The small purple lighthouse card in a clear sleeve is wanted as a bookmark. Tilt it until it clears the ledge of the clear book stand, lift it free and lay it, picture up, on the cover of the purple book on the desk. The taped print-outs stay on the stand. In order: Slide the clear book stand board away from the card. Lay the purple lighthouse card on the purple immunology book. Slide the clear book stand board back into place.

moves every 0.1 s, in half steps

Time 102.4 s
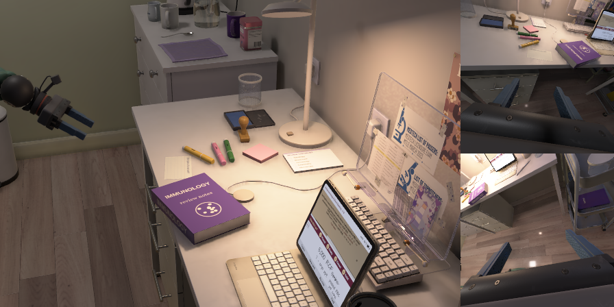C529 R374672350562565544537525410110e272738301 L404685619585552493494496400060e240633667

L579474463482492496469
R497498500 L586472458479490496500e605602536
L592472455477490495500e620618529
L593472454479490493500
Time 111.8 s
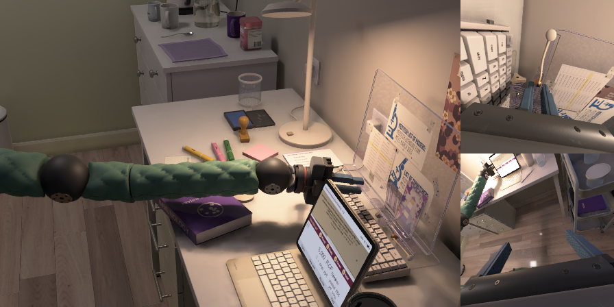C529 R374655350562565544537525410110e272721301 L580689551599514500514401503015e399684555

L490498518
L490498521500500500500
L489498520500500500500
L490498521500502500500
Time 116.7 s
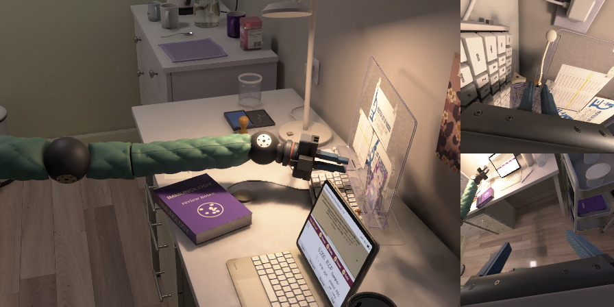C529 R374655350562565544537525411110e272721301 L576689575597513480514401500015e396681573

L485496519500500500500
L485496516500502500500
L486496514
hold
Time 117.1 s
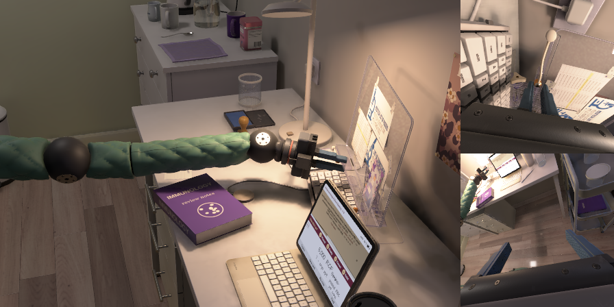C529 R374655350562565544537525410110e272721301 L575689576597513478513401500015e396682574

hold
hold
L487496510499500501500
L485496513
L485496516499502501500
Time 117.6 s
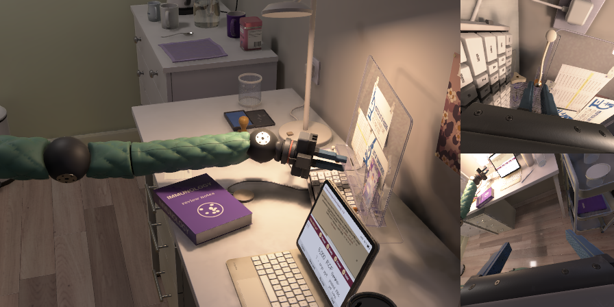C529 R374655350562565544537525411110e272721301 L575689577597513478514401500015e396682575

L485496516
L486496514499502501500
L486496514500502500500
L485496516500502500500
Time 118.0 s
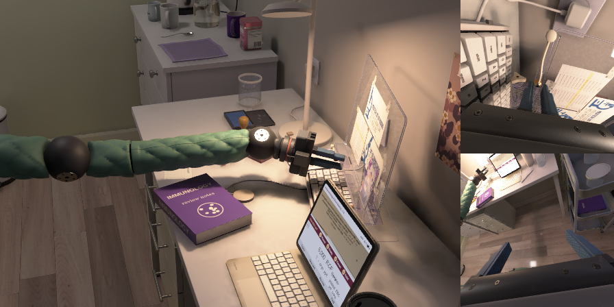C529 R374655350562565544537525410110e271722301 L574689579596513475514401500015e395682576

L486496514500502500500
L486496514
L486496511499502501500
hold
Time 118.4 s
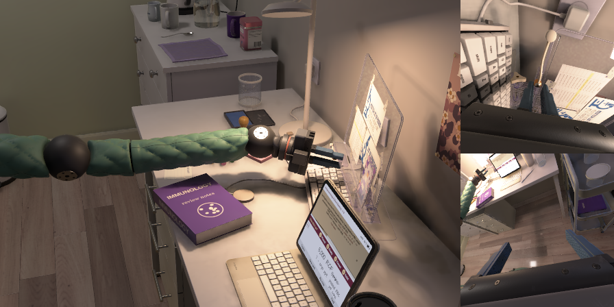C529 R374655350562565544537525410110e272722301 L574689580596513474514401500015e395681576

L487496507
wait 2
L486496509
L486496511500502500500
L485496513500504500500
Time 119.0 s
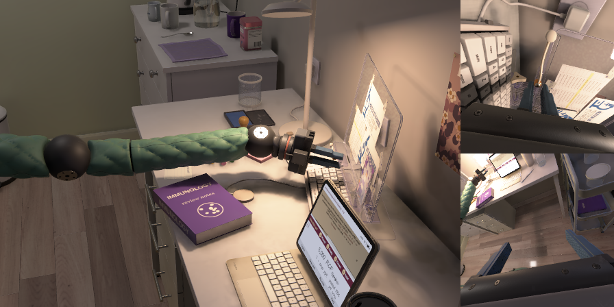C529 R374655350562565544537525410110e271721301 L574689580595513473514401500015e395681576

L483496514500504500500
L483496514500504500500
L483496514500504500500
L483496514499504501500
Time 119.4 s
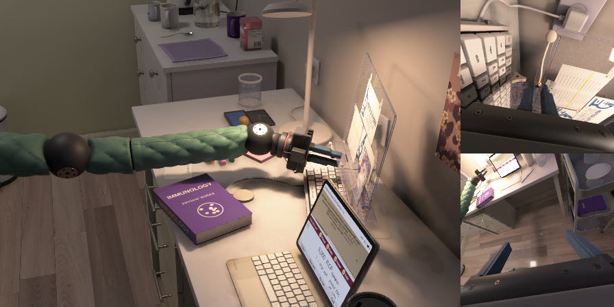C529 R374655350562565544537525410110e271722301 L573689582594513470513401499015e396680577

L483498514500504503500
hold
L485498510500502500500
hold
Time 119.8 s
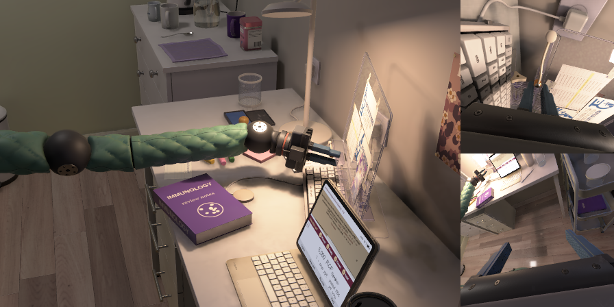C529 R374655350562565544537525410110e271722301 L572689583594513468514401499015e396678577

hold
hold
L485498510
L485498513501502501500
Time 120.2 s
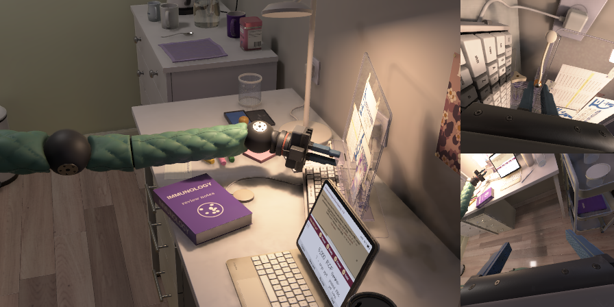C529 R374655350562565544537525410110e272721301 L572689583594513467514401499015e396678577

L482498516
L480498514
L480498514501502501500
R499496501 L480498514
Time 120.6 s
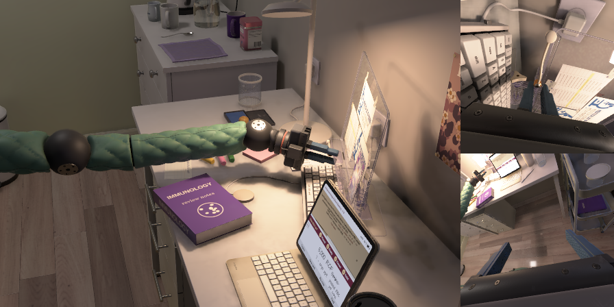C529 R374655350562565544537525410110e272721301 L571689585593514466514401499015e395679578

L480498514
L482498513
R497496503
hold
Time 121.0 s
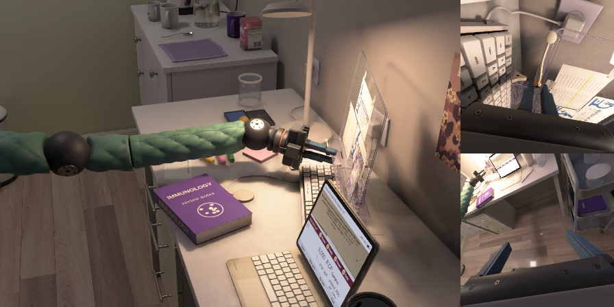C529 R374655350562565544537525410110e272721301 L570689586593514466514401499015e394681580

hold
hold
L487498504
L489498500501498501524
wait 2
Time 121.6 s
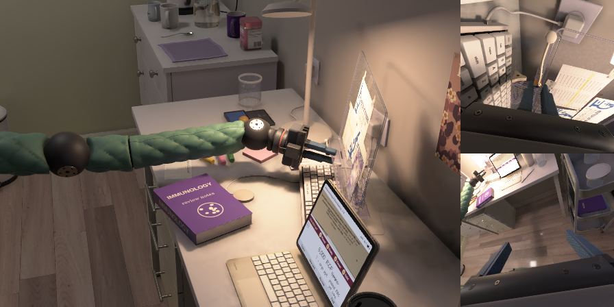C529 R374655350562565544537525411110e272722301 L570689586593514466514401499023e394682581

hold
L490496502
L483490509501500504500
L473488510504500510500
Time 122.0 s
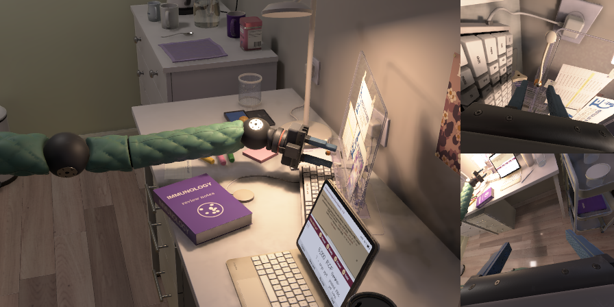C529 R374655350562565544537525410110e272722302 L569689586593516466516401498039e393683583

L462484510504498516500e475516557
L456480505499496518500
L459476502489492517500
L467470493476488513500
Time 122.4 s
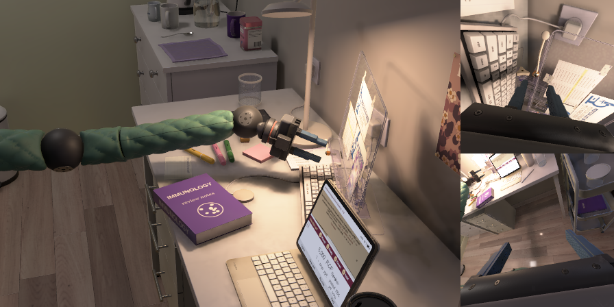C529 R374655350562565544537525410110e271722302 L562686588591526469526404499039e386687598

L476472487470486510500
L481476485468484507500
L487476482468484507500
L491474480466484506500
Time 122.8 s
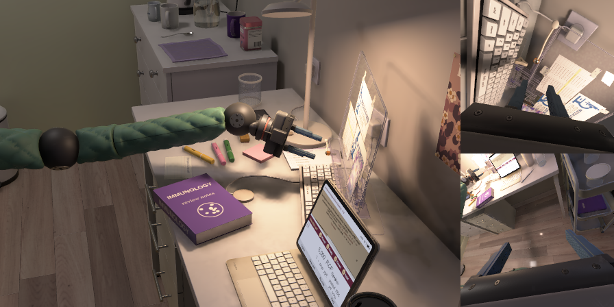C529 R374655350562565544537525411110e271722301 L558681584593526473532408522039e382690603

L493474479466484506500
L494480477468484507500
L497482475466484506500
L498484473468484505500
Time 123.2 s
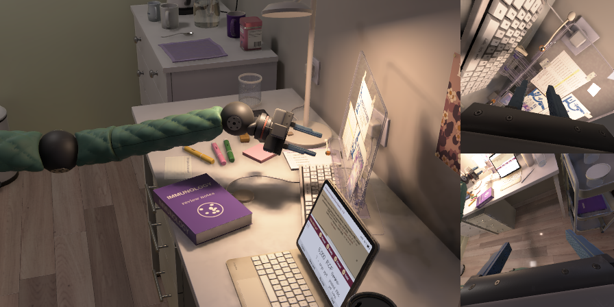C529 R374655350562565544537525410110e272722301 L557676579595524479532420551039e383692601

L500484472469486506500
L500484469468486507540
L500486469466484506540
L501488467466484506540
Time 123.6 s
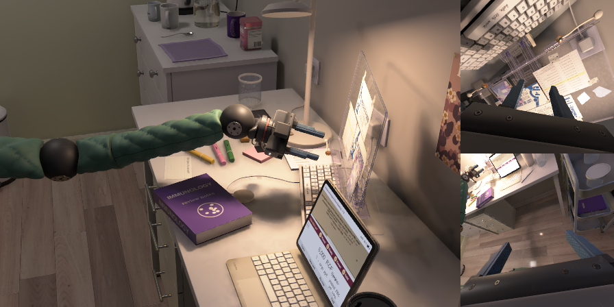C529 R374655350562565544537525410110e271722301 L558674572596524484528436572062e385695595

L504490467468486507540
L504492462466486506530
L504494462466484506500
L505496460468484505500
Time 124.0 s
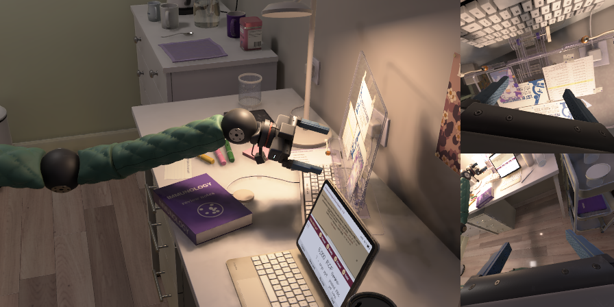C529 R374655350562565544537525410110e271722301 L559673565596525488523455586110e387698586

L505496458469486506500
L505500455466486506500e518502442
L505502452468488505500
L505506452470488505500
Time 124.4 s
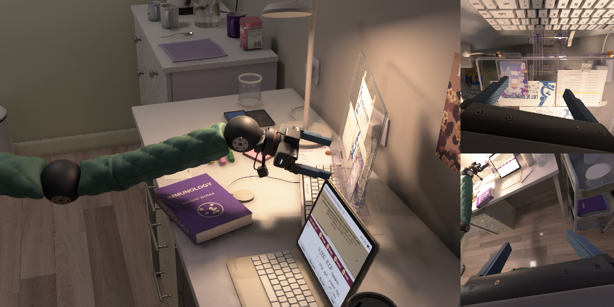C529 R374655350562565544537525410110e272721301 L561673554596527492514481597110e390700576

L505508455476490504500
L504508459480492503500
L501510467484494502500
L500508475489496500500
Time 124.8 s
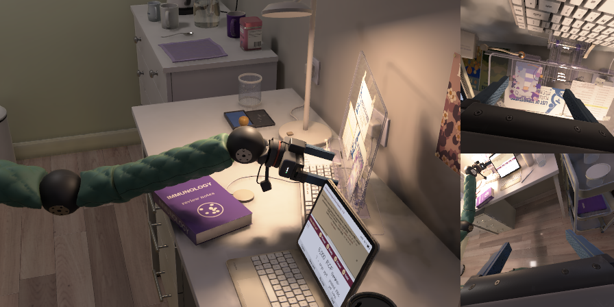C529 R374655350562565544537525410110e272721301 L562675546596528493508495600110e392702566

L500504486494498500500
L499498499497498500500
L497496503
hold
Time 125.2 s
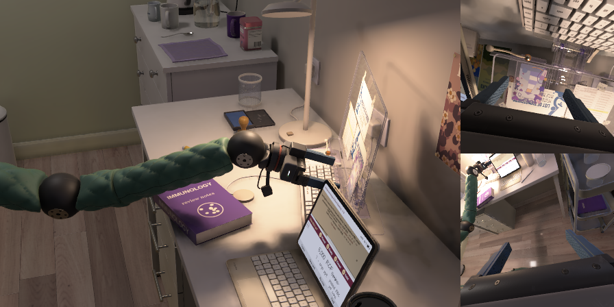C529 R374655350562565544537525410110e272721301 L563676543596528494506500600110e392703564

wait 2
L496496501
L496494504
L496494504
hold
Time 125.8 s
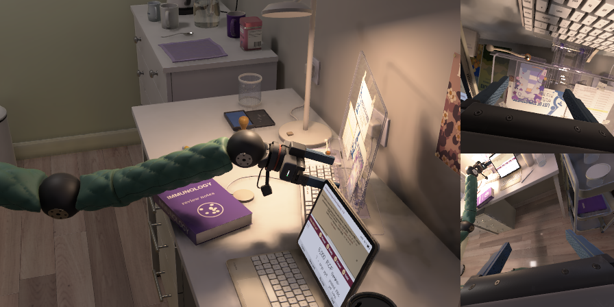C529 R374655350562565544537525410110e272721301 L563676543596528494506500600110e392703565

hold
L508504494500500500475
L520512486
L525514480
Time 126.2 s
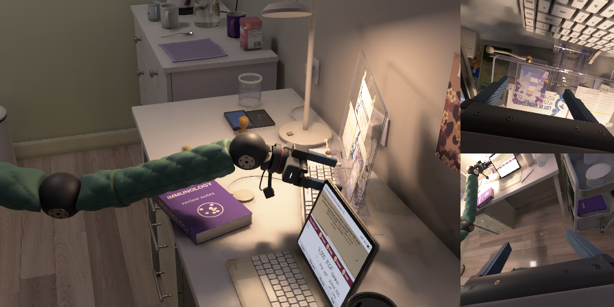C529 R374655350562565544537525410110e272721301 L565677542596528494507500600110e393701562

L525512486499500501500
L521508493
L517506494
L511502497
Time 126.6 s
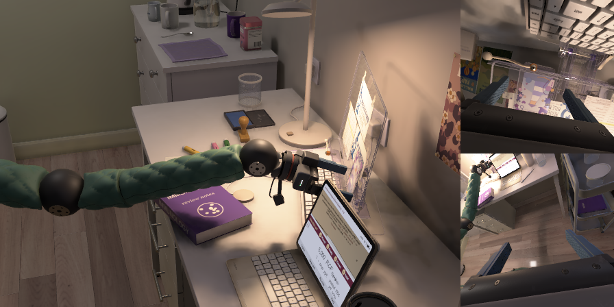C529 R374655350562565544537525410110e272721301 L570680539596528494507500600110e396695558

L507500499
L504500501
hold
hold
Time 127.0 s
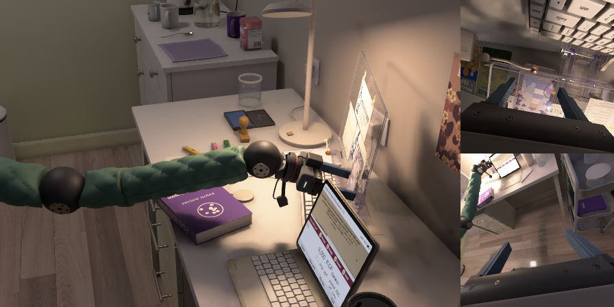C529 R374655350562565544537525410110e272721301 L572681539596528494507500600085e396693556

L496496501500500500489
hold
hold
hold
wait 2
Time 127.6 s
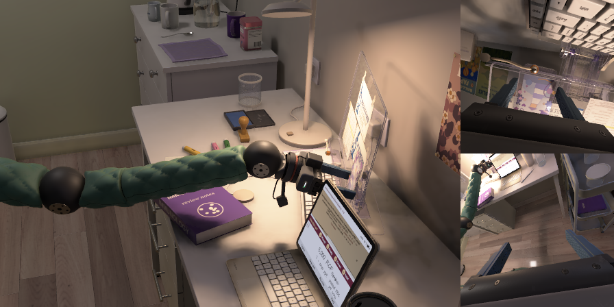C529 R374655350562565544537525410110e272721301 L572681539596529494507500600076e396693556

L489494503500500506500
L480490503502500513500
L470486505502500518500
L465484505500500520500
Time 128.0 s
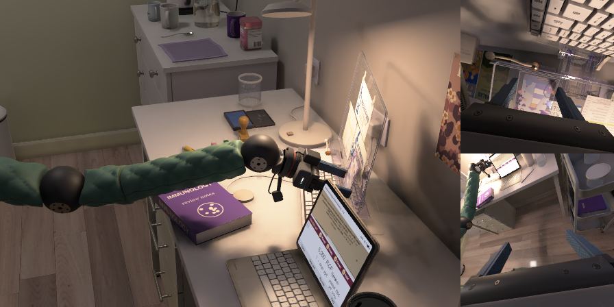C529 R374655350562565544537525410110e272721301 L569680539594534494507500600076e396693558

L459482507502500524500
L455480509502500527500
L449470512502500530500
L446464515502500527500
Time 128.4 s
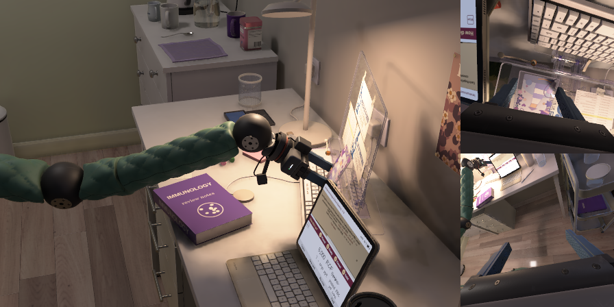C529 R374655350562565544537525410110e272721301 L559676540585553495506500600076e396692562

L452454520502500521500
L463454526502500516500
L472456526499500510500
L479464521500500506500
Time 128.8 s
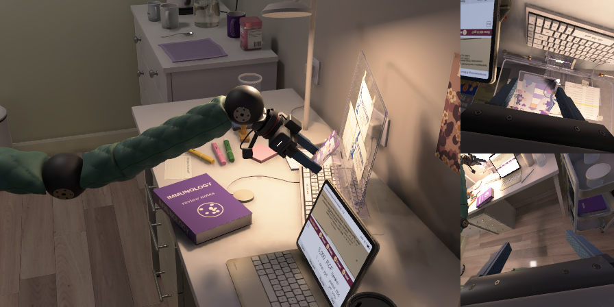C529 R374655350562565544537525410110e272721301 L551667545578563495507500600076e396688565

L487478516500500503500
hold
hold
hold
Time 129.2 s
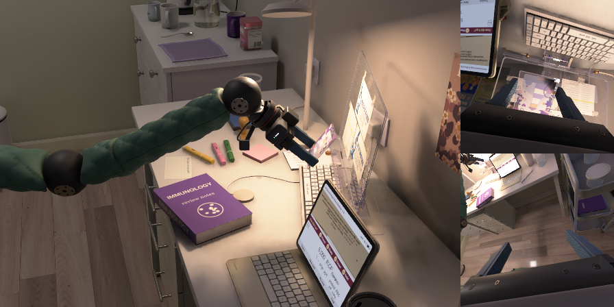C529 R374655350562565544537525410110e272721301 L550664546577564495507500600076e397687566

L480494506503504506500
L463490509507512513500
L449490512510516515500
L442494513510518518500
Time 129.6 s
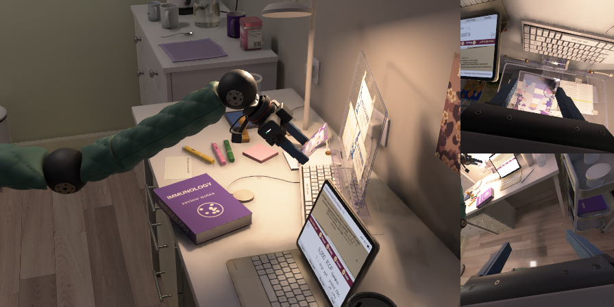C529 R374655350562565544537525411110e272721301 L545664547573568493512497599076e396687570

L434502516512522523500
L429504518513524524500
L424508518514524525500e492498531
L422512519516524527500
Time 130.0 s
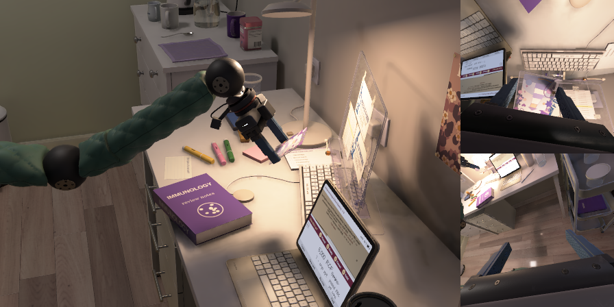C529 R374655350562565544537525410110e272721301 L529665551557581490531490595076e393689577

L424518518516524527500
L425522519514526525500
L425526519514526525500
L427528520516524527500
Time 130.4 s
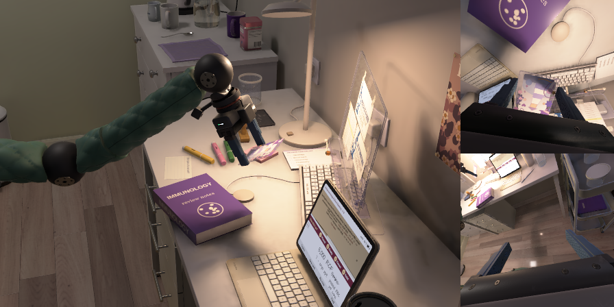C529 R374655350562565544537525411110e272721301 L515669554542590490547488587076e390691585

L427530518514524528500e489502528
L428532519514526528500e485490547
L431538519516526527500e481480560
L432540520516524527500e478470565
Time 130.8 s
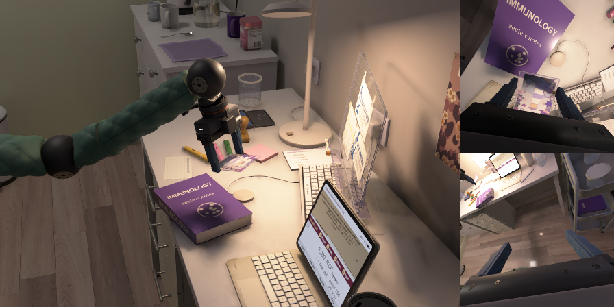C529 R374655350562565544537525411110e272721301 L498677557520598496566489574076e386690595

L435544518514524525500e479456569
L439546519513526527500e481448565
L449548517513522524500e481456551
L455550515512520523500e488462535
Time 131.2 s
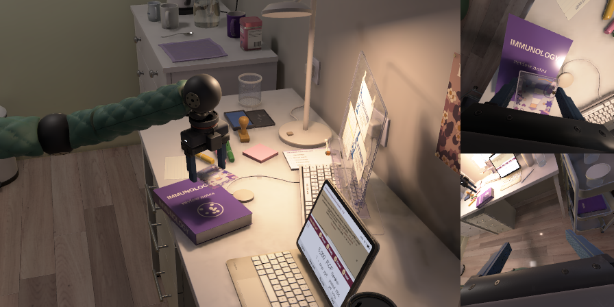C529 R374655350562565544537525410110e271722301 L486687561502600505580495560076e381681610

L462554513509516517500e490466530
L470556510506510511500e486474528
L479548507501506507500e492476520
L487542504e496480513
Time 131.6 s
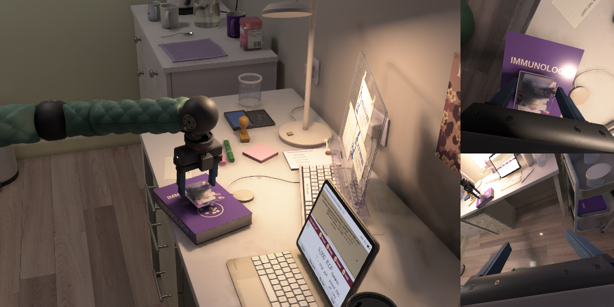C529 R374655350562565544537525411110e272722301 L480698562493599511585500553076e377675618

L494528503500500500500e499490504
L494520503e499496501
L497506503e504496496
L497502503
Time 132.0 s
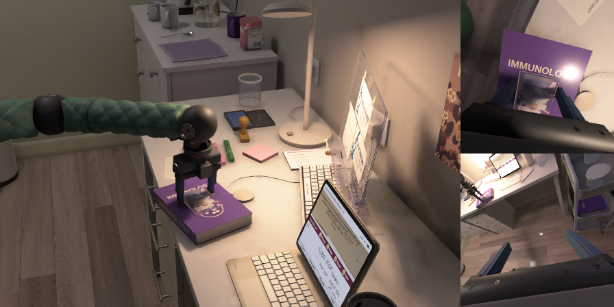C529 R374655350562565544537525410110e271722302 L479704563493599511585500553076e376672620

hold
hold
L499504501e506500491
L499504501499500501518e507490493
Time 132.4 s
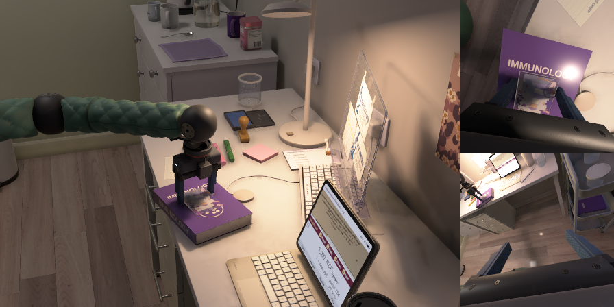C529 R374655350562565544537525410110e272721301 L479704563493599511585500553076e375672620

hold
hold
L500506503
L500502503
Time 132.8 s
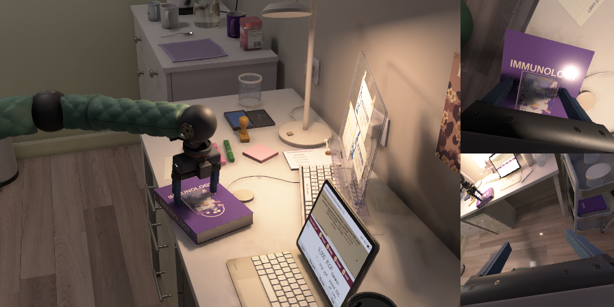C529 R374655350562565544537525410110e272721301 L479704562493599511585500552093e375670621

L503486506500502497500e503484497
L509468508500504494500e500462503
L516450513498508487500e500460506
L523450517500512483500
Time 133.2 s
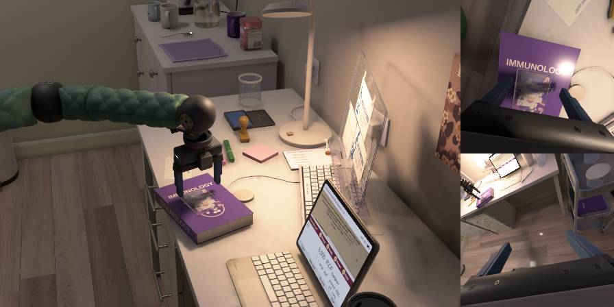C529 R374655350562565544537525410110e271722302 L482698565500599511587494549094e375664623

L534456522500514477500
L543462525500516475500
L551468531500518472500
L555472532500520469460
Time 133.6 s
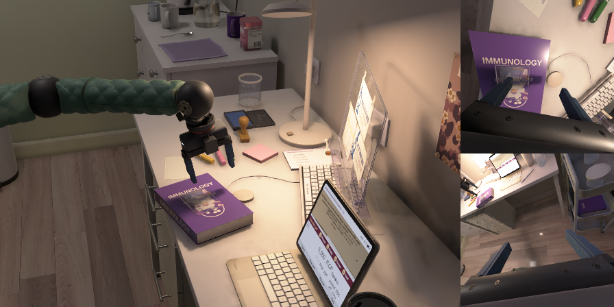C529 R374655350562565544537525410110e272722301 L490691569517598510590480539094e373661625

L560474533500520469460
L563476533500520469460
L563482531500520466473e499504504
L564486529500520466500
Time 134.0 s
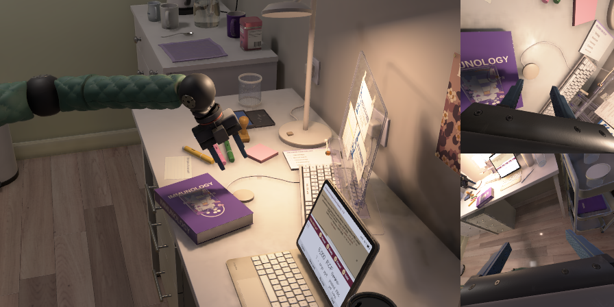C529 R374655350562565544537525410110e272722301 L505686577543590505587457524054e370661628

L565486531500520466500
L565490528500520469500
L565492528498520467500
L567494526500520466500
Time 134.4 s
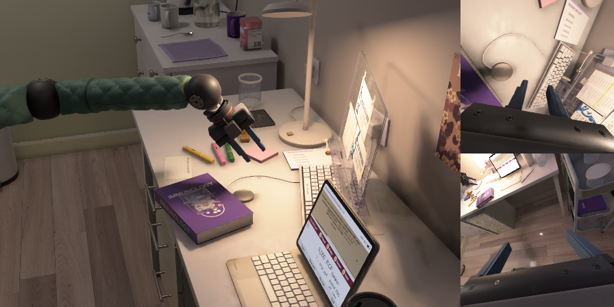C529 R374655350562565544537525410110e271722302 L520684582563578497577438512038e369665629

L568496525500518466500
L569496521500520466500e511520483
L567500518500520469500e515526476
L568500516498520467500e520532469
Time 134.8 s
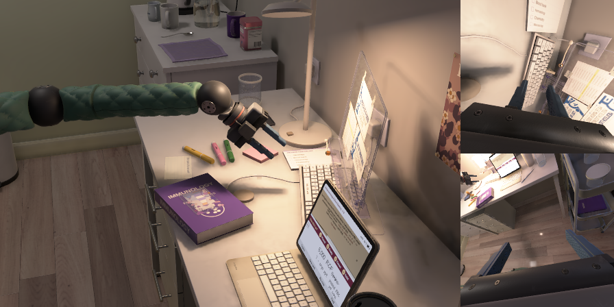C529 R374655350562565544537525410110e272722301 L533684586576563488564423502038e370669627

L567504512498518467500e527532462
L568504511500518466500
L569506504500518466500
L571508502497516469500
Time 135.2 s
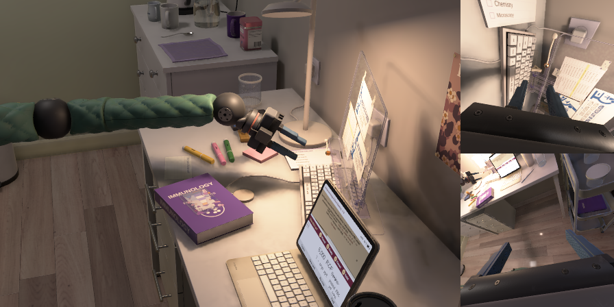C529 R374655350562565544537525410110e272722301 L550686588587542475542409494038e376675620

L575510498495510470500
L573510494496504473500
L559510488494502477500
L545508488493500479500
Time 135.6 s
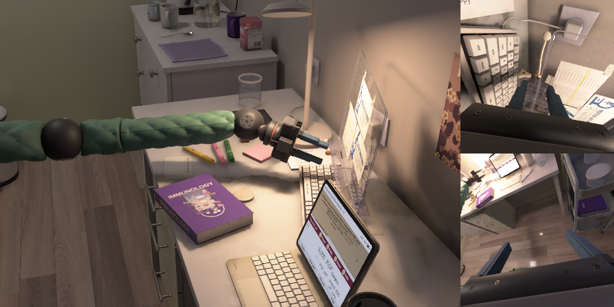C529 R374655350562565544537525410110e272722301 L563688587592526470526404495038e386681600

L531504491494498483500
L521506490494498486500
L511502491496500490500
L504502493497500494500
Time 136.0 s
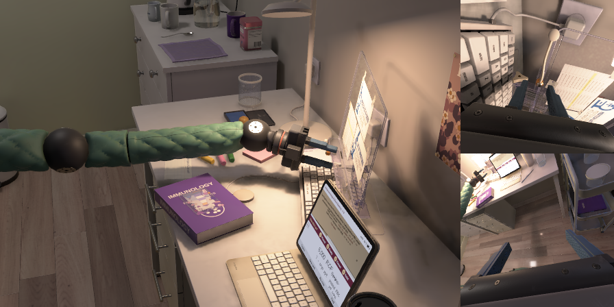C529 R374655350562565544537525410110e272722301 L570689586594515470516401499038e392682586

L499496499499498496500
hold
hold
L490492502
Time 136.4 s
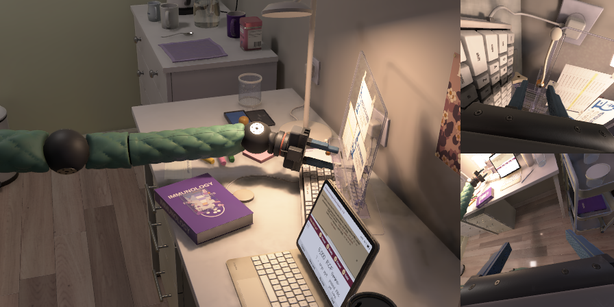C529 R374655350562565544537525410110e271722301 L571690585594514470514401500038e393681584

hold
hold
L492496500
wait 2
L489496500
